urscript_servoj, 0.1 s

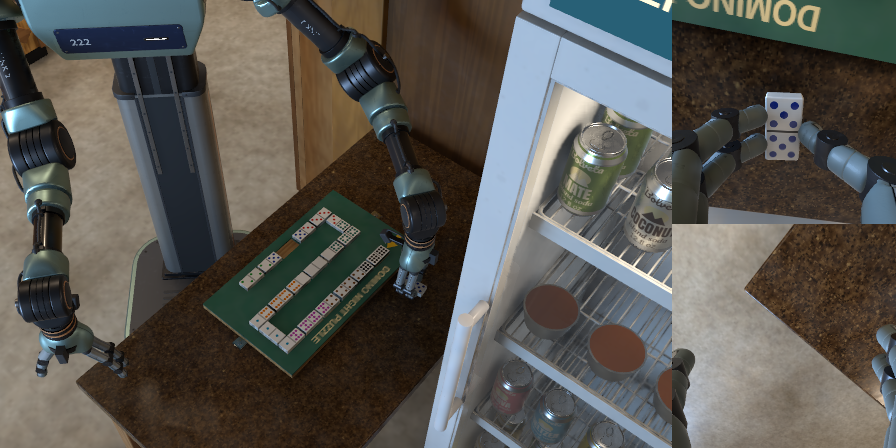R joints 33 -14 57 -12 -91 -82, 580 -107 110, 0 0 -100, 0 100 0, 126, tips 0 -75 146, 12 74 147, -12 74 147. L joints -2 43 73 44 -76 -49, 385 540 41, 0 0 -100, -80 60 0, 21, tips 0 19 145, 12 -20 146, -12 -19 146. Torso joints 823. Base. Camera 1304 316 1398, -63 4 -78, 7 100 0
servoj([0.5807, -0.2524, 0.9938, -0.2099, -1.5886, -1.4337]) # right
rq_move(0) # right
set_thumb([0.000, -0.075, 0.146]) # right
set_index([0.012, 0.074, 0.147]) # right
set_middle([-0.012, 0.074, 0.147]) # right
servoj([-0.0270, 0.7423, 1.2666, 0.7654, -1.3209, -0.8571]) # left
rq_move(212) # left
set_thumb([0.000, 0.019, 0.145]) # left
set_index([0.012, -0.020, 0.146]) # left
set_middle([-0.012, -0.019, 0.146]) # left
set_torso([0.823])
set_base([0.000, 0.000, 0.0000])

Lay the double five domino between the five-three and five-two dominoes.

servoj([0.5799, -0.2520, 0.9952, -0.2097, -1.5890, -1.4341]) # right
servoj([-0.1259, 0.7645, 1.4265, 0.7774, -1.3426, -0.6052]) # left
rq_move(241) # left
set_thumb([0.000, 0.010, 0.142]) # left
set_index([0.012, -0.013, 0.144]) # left
set_middle([-0.012, -0.013, 0.144]) # left
set_base([0.000, 0.000, -0.0005])
